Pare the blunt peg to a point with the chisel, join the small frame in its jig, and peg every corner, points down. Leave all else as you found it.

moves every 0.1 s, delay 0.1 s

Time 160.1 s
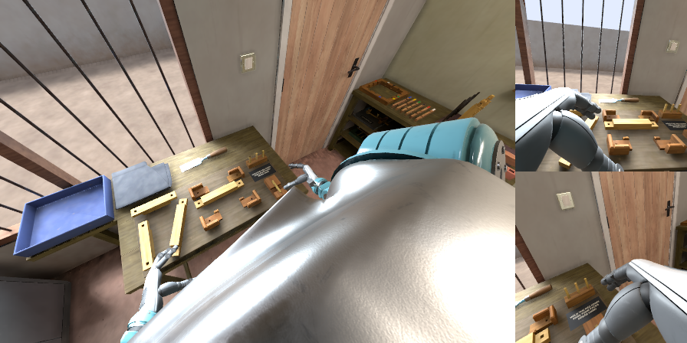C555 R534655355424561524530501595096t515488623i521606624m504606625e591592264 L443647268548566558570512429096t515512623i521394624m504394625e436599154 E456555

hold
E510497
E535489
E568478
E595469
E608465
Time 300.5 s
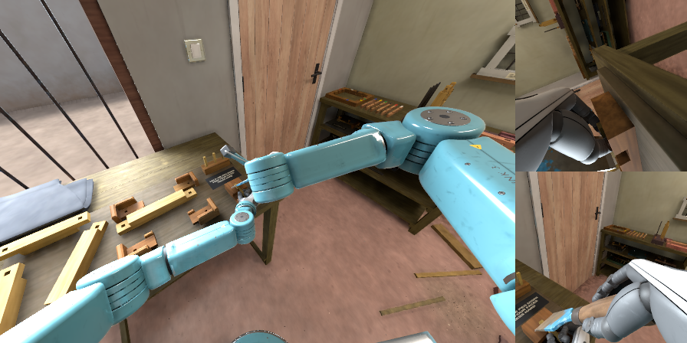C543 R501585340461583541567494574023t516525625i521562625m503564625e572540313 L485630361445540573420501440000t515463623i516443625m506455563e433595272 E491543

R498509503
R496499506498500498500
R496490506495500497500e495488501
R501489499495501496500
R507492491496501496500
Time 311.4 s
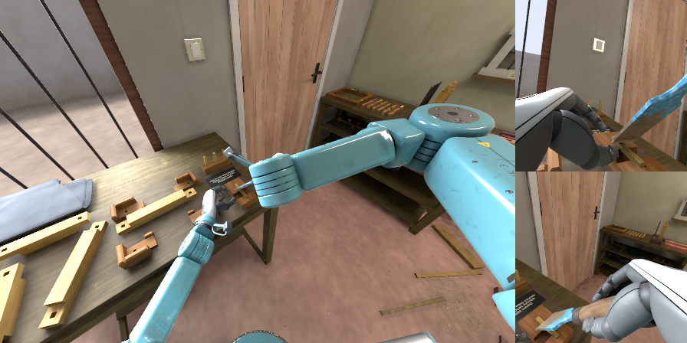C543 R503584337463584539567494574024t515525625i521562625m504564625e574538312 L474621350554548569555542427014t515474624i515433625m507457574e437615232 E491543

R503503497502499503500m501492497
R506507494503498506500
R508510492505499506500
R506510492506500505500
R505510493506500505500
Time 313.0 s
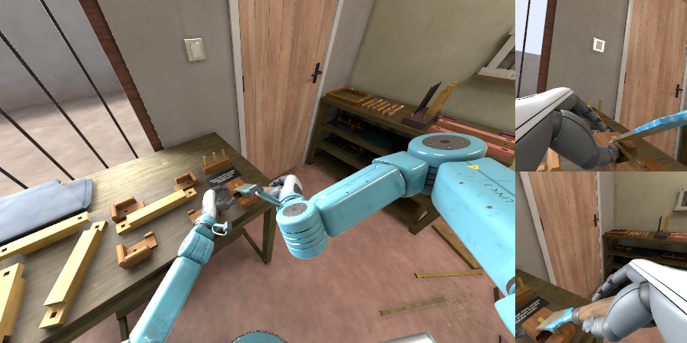C543 R509593331451570551566493574024t515525625i521562625m504564625e582551309 L474622350554548569555542427014t515474624i515433625m507457574e436615232 E491543

R504508493504500503500e505516495
R504508494504500503500e506515495
R504508494505500503500e505516494
R504508494505500503500e505516493
R504508494504500504500e506515493
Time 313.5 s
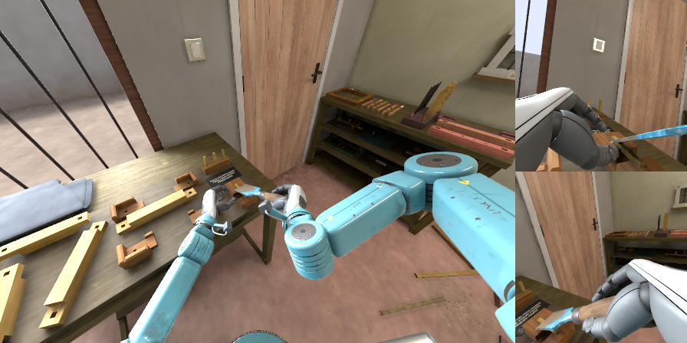C543 R511598328447564556567491574024t515525625i521562625m504564625e585559306 L474622350554548569555542427014t515474624i515433625m507457574e436615232 E491543

R504507495504500504500e506514493
R503505497
hold
hold
hold
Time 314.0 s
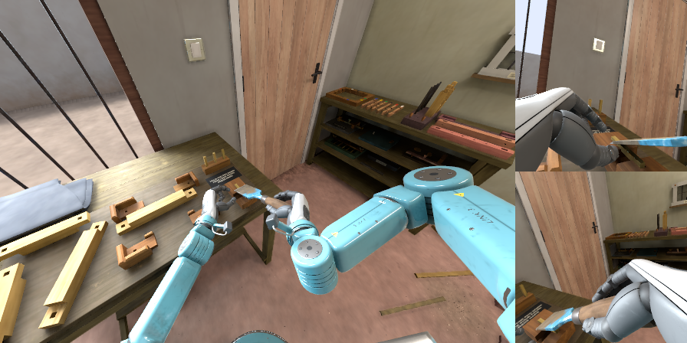C543 R512601326445559559567490573024t515525625i521562625m504564625e587564304 L474622350554548569555542427014t515474624i515433625m507457574e436615232 E491543

L504502503
R499499500e501506497 L508503506499500499500
R499499501e502508496 L509504508498500498500
Re503507496 L509504507498500498500
L509505507498500499500
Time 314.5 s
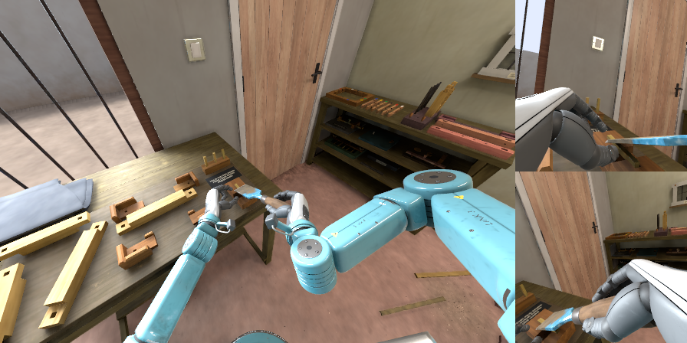C543 R512600326445559559567490573024t515525625i521562625m504564625e587566303 L477622352555548568555540427014t515474624i515433625m507457574e438614234 E491543

R500499500 L510504507498500499500
Rt503524493m500492496 L509503508e506497509
L510503508e505497509
L510502507e506497509
L509502506e506498508
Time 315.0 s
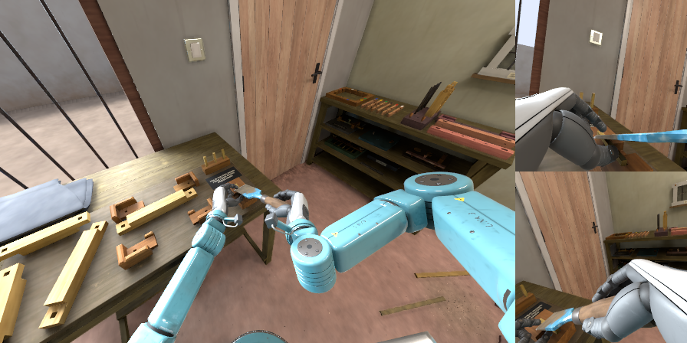C543 R512600327445559559567490573023t516525625i521562625m503564625e588567302 L482625356556549567556538426014t515474624i515433625m507457574e443613239 E491543

L506503504e503499505
L503506503e502499503
L503508503t502502500e502499502
L503509502e503499502
L502510502t500504501e504500501
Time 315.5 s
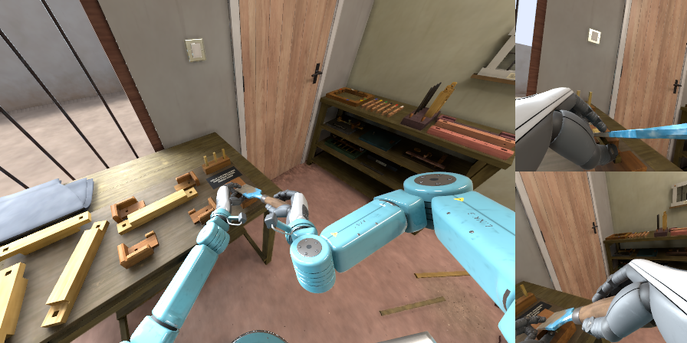C543 R512600327445559559567489573023t516525625i521562625m503564625e588567303 L484626358556549567556538426011t516471624i515433625m507457574e443613241 E491543

L502511503t499506502e505500501
Lt498507502
L502510502t497508502
Lt496510502
Lt495511503i499502500
Li499503500
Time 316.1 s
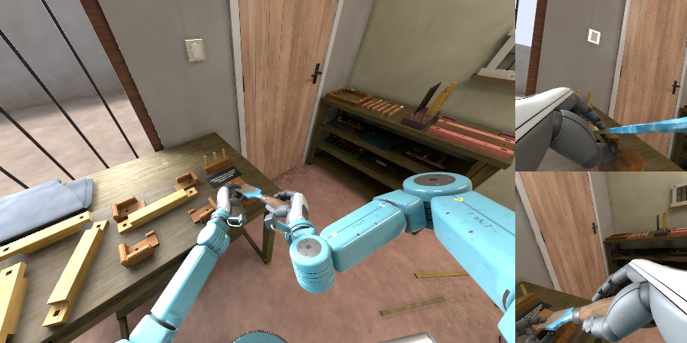C543 R512601327445559560568489573023t515525625i521562625m503564625e587567303 L484626358556548567555538426010t518469623i515431625m507457574e442613242 E491543

L502509503497499499500t494513503
L501509503494499497500
L501509502492499496500t493514502
L501509501491499495500t493515502
L502510500492499496500t494515501
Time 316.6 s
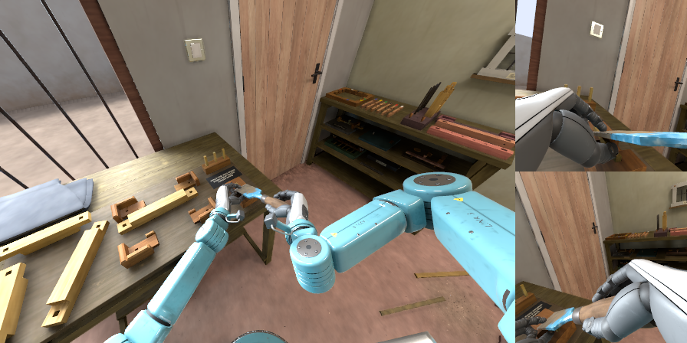C543 R512600327445559559567489573023t515525625i521562625m503564625e587567303 L484626358559550564557530424011t516471624i515433626m507457574e439612244 E491543

L501512500494500497500
L501514499495500498500t496513501
L501515498
L501514498496499500500t499504500i499504499
Lt499502500
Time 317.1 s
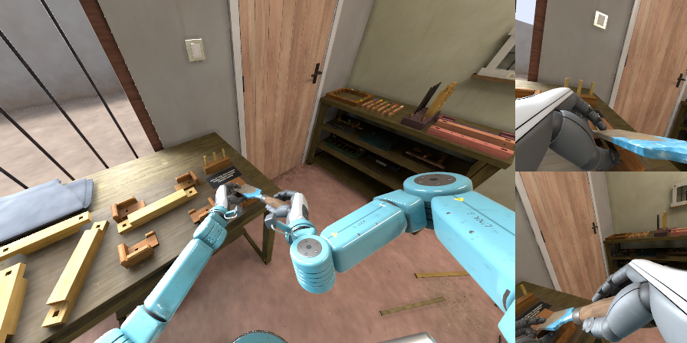C543 R512600327445559559567489573023t515525625i521562625m503564625e587567303 L484626358561550561559523423021t513480626i516431626m507457574e436611245 E491543

Lt499501499i498505499
L501514499497500500500t500500499
Lt500499499i498506499
Lt501497500
Lt502495500i498507499
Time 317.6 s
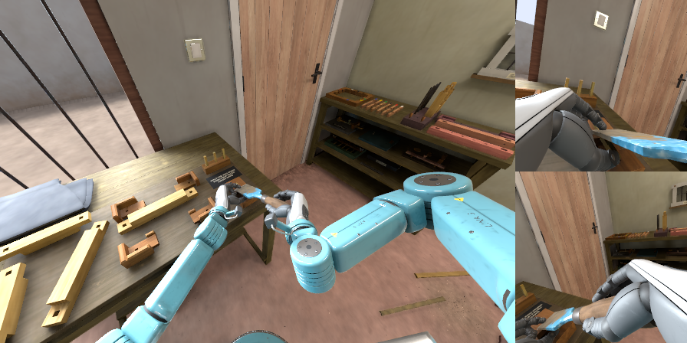C543 R512600327445559559567489573023t515525625i521562625m503564625e587567303 L484626358561550562559523423020t513479624i516431626m507457574e437611245 E491543

R499500502e501503498 L499515500
R498500504e501506497 L498515501t502496500
R497500505e501507496 L497516503497500501500i498508498
R496501506e501506497 L497517504t501496499
R496502507e500506497 L496517505497500501500t501495499
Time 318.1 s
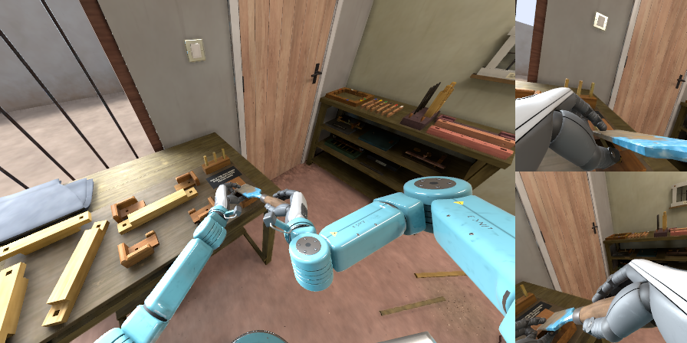C543 R511600328445559559568489573023t515525625i520562625m503564624e588569302 L483626359561549562558525423018t515478625i516432626m507457574e436611246 E491543

R495502508e500506497 L496518505497499501500t501493499
Re499505498
L497518504t500490499
Lt500489498i497505499
Lt500488498
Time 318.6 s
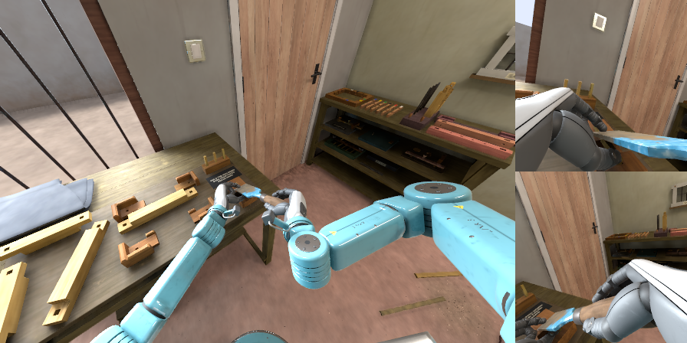C543 R511600328445559559568489573023t514525625i520562625m503564624e588571302 L483626360562549561558525422019t515479625i516434625m507457574e435611247 E491543

Lt500487498
R495504508 L496518505t501486498
R494504509e498504498 L495518506t501485497
R493503511e498506497 L494517507t501483497i498504499
R492504512t503524493m501494499e498507497 L493517508497498502500
R492504512e498507497 L493515509t499481496
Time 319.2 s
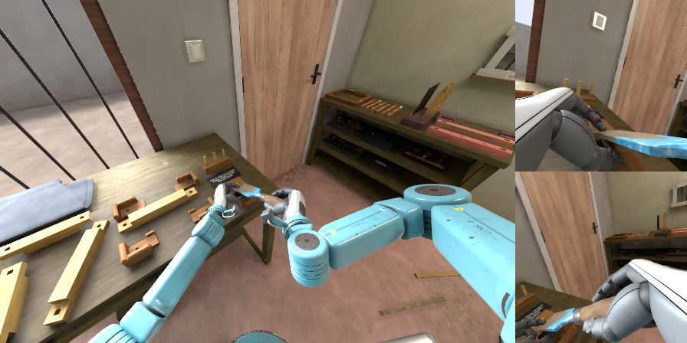C543 R510600329445559559568489573023t514525625i520562625m503564624e588572301 L482627361562549561557525422020t517480625i515433625m507457574e434611248 E491543

R492505512e497508497 L493514509t499480496
R492505512e497506498 L493514507t498478495
Re497504499 Lt498477495
Lt498477494
L494514505t497476494
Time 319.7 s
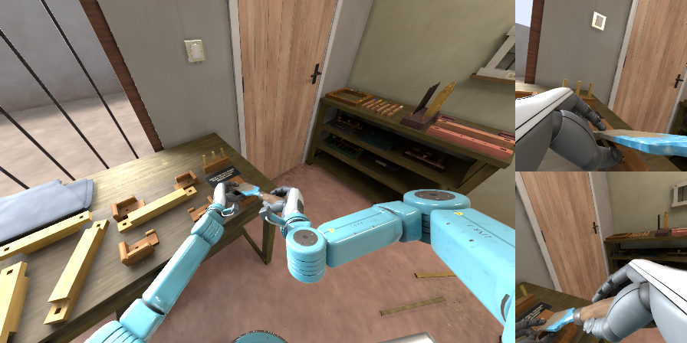C543 R509600330445559559568490573023t514525625i520562625m504565625e588575300 L481626362562550561557525422020t517479625i514432625m507457574e434610249 E491543

Lt497475494
Lt497475493
Lt497474493i499507499
R493505509e497505498 L493515505496498500500
R492505510e497508496 L493516506t496473492
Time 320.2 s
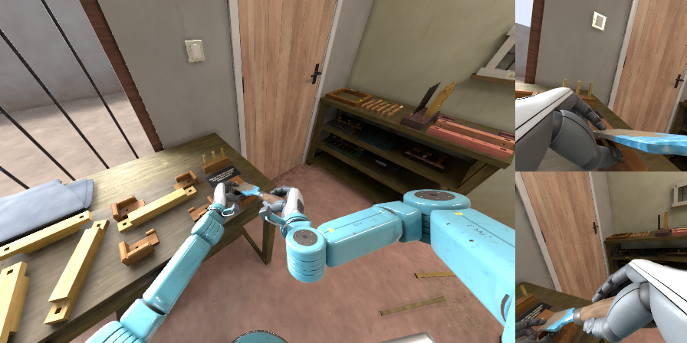C543 R509600331445559559568489573023t514525625i520562625m504565625e588575300 L481627362562550561557525422019t517478625i514431626m507457574e434610249 E491543

R492505511e497509496 L493518506495498499500i500509498
R491506511e496508497 Lt497472491
R491506512e496508497 Lt497472491i500510498
R491507513e496508496 Lt497471490i500511498
R491507513e496508496 Li500512498
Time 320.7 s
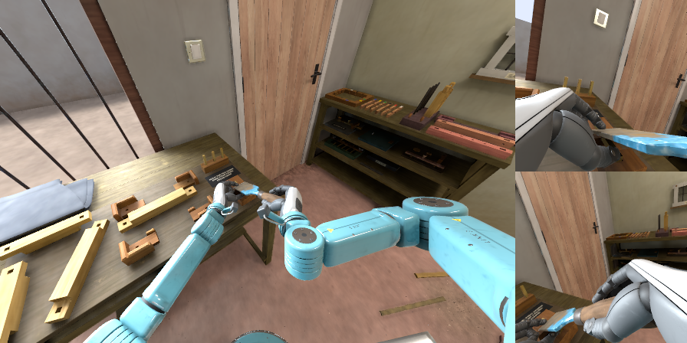C543 R509600331445559559568489573023t513525625i520562625m504565625e587578298 L481627362562549561558523422018t516476625i515429626m507457574e434610250 E491543

R491507512e496507497 Lt497472490i500513497
Lt501506502i500514497
Lt502516506i500517497
Lt503520506i500519496
Lt502513504i500520496
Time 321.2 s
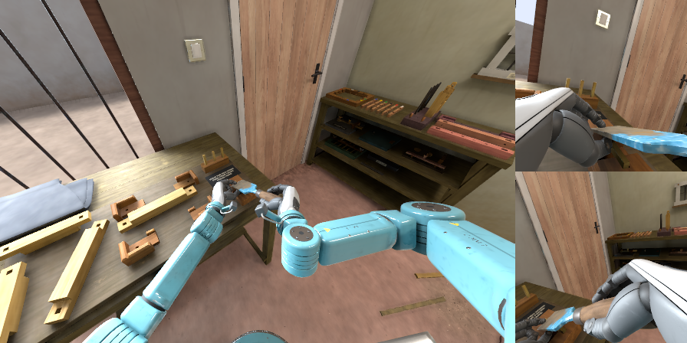C543 R507601333445558559567489573023t513525625i521562625m504565625e587580296 L480627363561549562559524423007t514464622i515426626m507457574e435610249 E491543

Li501521495
L502514498496500500500i501522495
L502510499t500501500i501523494
R499500504498500501500 L503506500497499501500i501524494
R501498505497500503500e502502497 L503503501i502524494
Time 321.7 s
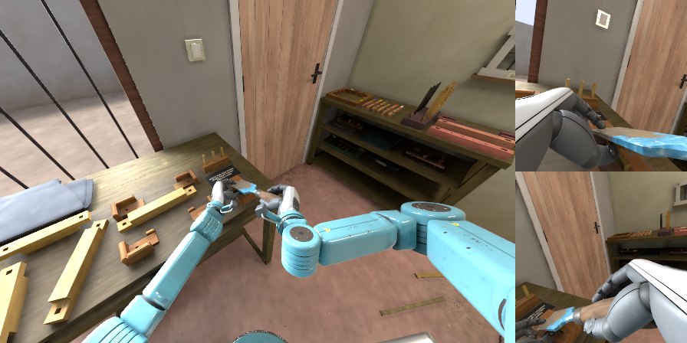C543 R507601333444558559567490573023t513525625i521562625m504565625e588580295 L479626364560550562559524423016t515474625i514429626m507457574e435610249 E491543

R502497504496501503500e504504495 L504501501498499500500i503523494
R503496503496501504500e504504494 L504498501499499500500
R504497502497501503500e504502495 L506497499500500501500i502518494
R504499499 L507500496501500502500
R503500497 L507502495502500502500i500507497
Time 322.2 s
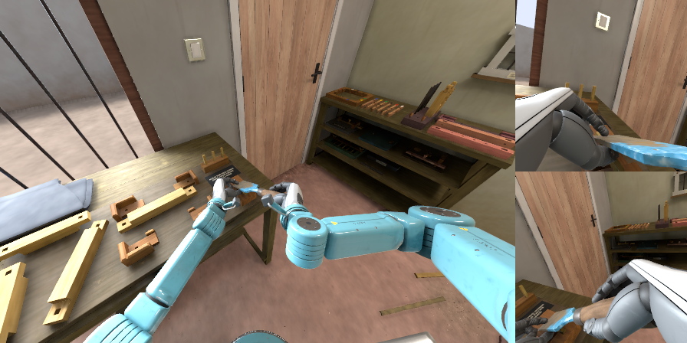C543 R509599333443559556569497573023t513525625i521562625m504565625e590581293 L480624365558551563560526424008t515474624i516444623m507457574e436609250 E491543

R504501496e504505494 L507503494502500501500i500504498
R504501496e504507492 L508503494502500501500i499502499
R504500497e504507492 L508502494502501502500i499500499
R502500498e503504494 L506502496i498499500
Re501502497 Li498498500
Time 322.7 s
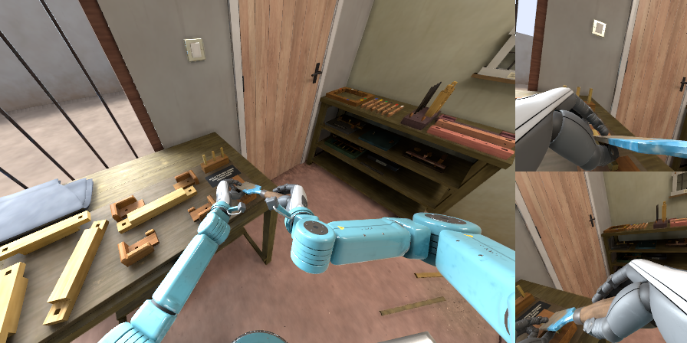C543 R512599331443559556569497572023t514525625i521562625m504565625e592583290 L484624362556550566559531425009t515474624i516442623m507456574e440611247 E491543

Li498497501
Li498496501
Li498496501
Li498496501
Li498496501
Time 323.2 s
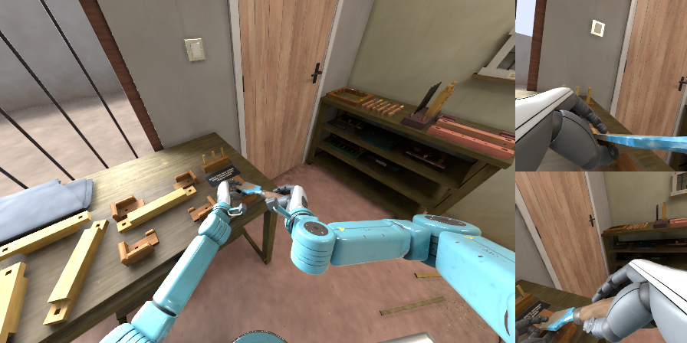C543 R512599331443559557569497572023t514525625i521562625m504565625e592584289 L484625362557550565559531425012t515474624i515436625m507456574e441611247 E491543

hold
Li499498500
Li500499500
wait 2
R497501502502498499500 L498501503499500500500
R495503504504496498500 L496501505499500499500
R495503505 L495501506498500498500
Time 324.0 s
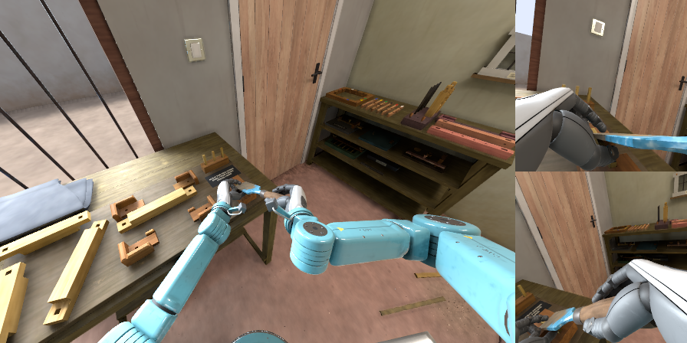C543 R511600332442559557568495574023t514525625i521562625m504565625e592584290 L484625363557551565559530425014t515474624i515433625m507456574e440610247 E491543

R496503505502499500500 L495502506
L497504504498500499500
L499506501498500499500
Rt502524493m501492497 L499509499498499499500
R500500501 L499511499497499498500
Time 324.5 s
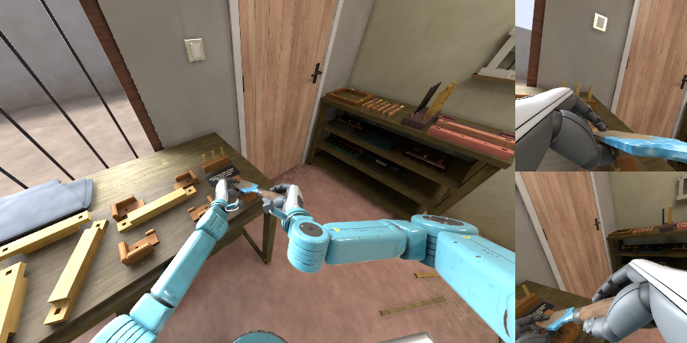C543 R509601333442558557566493575023t514525625i521562625m504565625e592584290 L482626365558551564560527424014t516473624i515432626m507456574e439609250 E491543

R499501502 L499514499i500501500e497500501
R497501504 L499516500496500499500t498501500e497500502
R496502505 L498516500e499500501
R496502506 L498516501t496502500i498504499
Lt495503501i498505499
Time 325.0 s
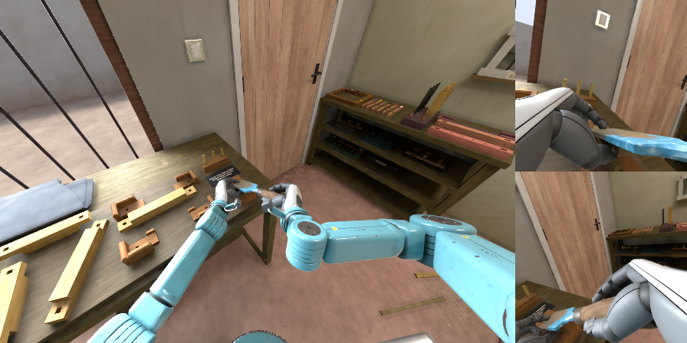C543 R509601334442558557566493574023t513525625i521562625m504565625e591585291 L482626366560550563560524424014t518472624i517429626m507456574e438609251 E491543

Li498506499
R497503506 Lt494503501
Lt494504500i498507498
Lt493504500
R496503506 L498516501i498508498
R495503507 L497516502t492504500
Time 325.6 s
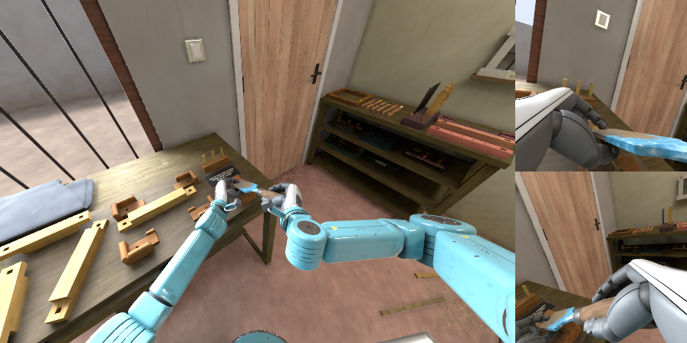C543 R509601334442558557566493574023t513525625i521562625m504565625e591585291 L482626366560549563560524424014t518472624i516430626m507456574e437609251 E491543

R494503509 L496516503i498509498
R493503510 L496517503t492504500
R493504511 L496517503t491503500i498509498
R492505511 L495518504496499500500i498509499
R491505512 L495518504
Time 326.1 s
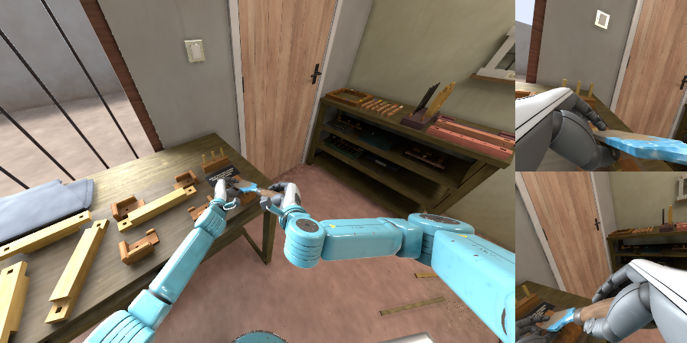C543 R508600336442558557567493574023t513524625i520561625m504564625e590585292 L481626367560549563560524424016t517475624i515432625m507457574e437609253 E491543

R490506513 L495519504t491500500i499508499
L495519504t491498500
R492506511
Lt490497499
Lt490497498
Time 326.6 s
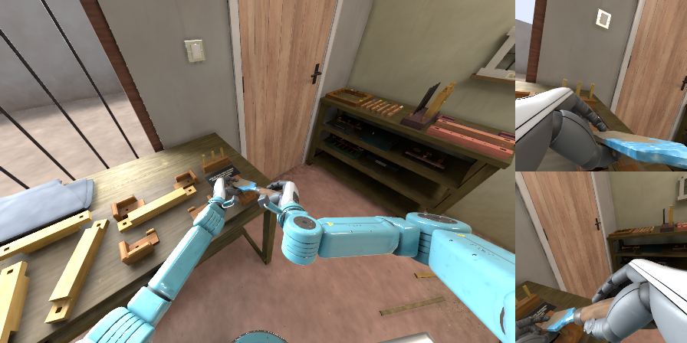C543 R507600337442558557567493574023t513524625i520561624m504564625e589585292 L480626368561549563560523424017t516477625i515433626m507457574e436608254 E491543

Lt490497498
Lt490496498i500508498
R492506510 L496518502
R492506511 L496516502t490495498i500508497
R494505509 L496512502497499502500t490494498
R496504506 L497506501499499503500
R499500501 L499501498500500504500t490495498
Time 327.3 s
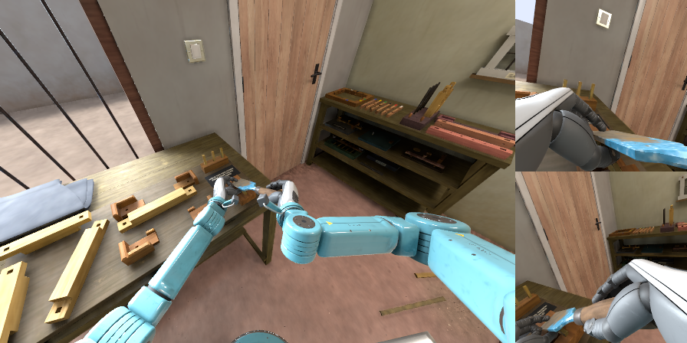C543 R507600337442558557566493574023t513524625i520561624m504564625e589585292 L480626368560549563561523424015t516475624i515432625m507457574e437608254 E491543

R502497498499500499500 L501498495501500504500
R504497495 L504498493502500503500t494500499
R506498493e505496499 L506500492502500502500t497502500i499503500
R507499492 L507500492t499504501i499501501
R506499492 L506500492501500501500t502505502i499499501
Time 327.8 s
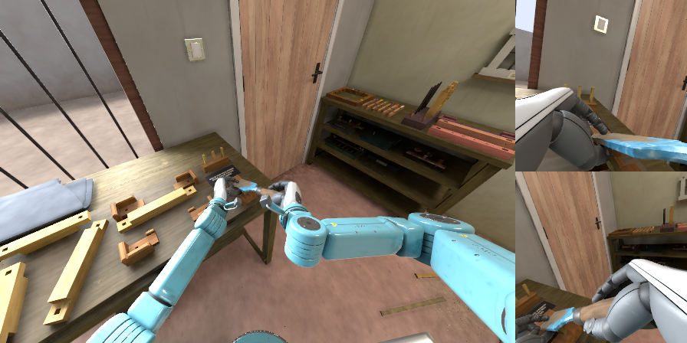C543 R509599334443560556566493575023t513524625i521561625m504565625e591584291 L481624365557551565560528425006t508468622i516439624m507457574e438609250 E491543

R506500492 L507501492501500501500t503505502i499496501
R506500493 L507501493501500501500t504506502i499495501
R504499495 L505500495t505506501
Lt504505501i500497500
L500500500501500500500t503502500
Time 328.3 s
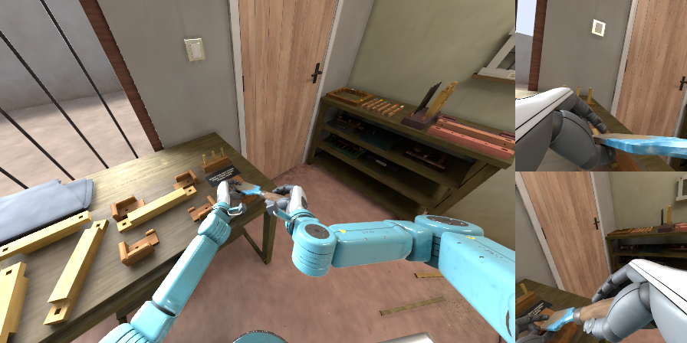C543 R511599331443560556566493575023t513524625i521561625m504565625e593584289 L484624362556551565559530425013t512474624i515435625m507456574e440611247 E491543

R500500500 Lt502499500
hold
hold
L497500498500500501500t500497500i500501500
L494499496501500501500t501491498i501507498m500500499e491502497
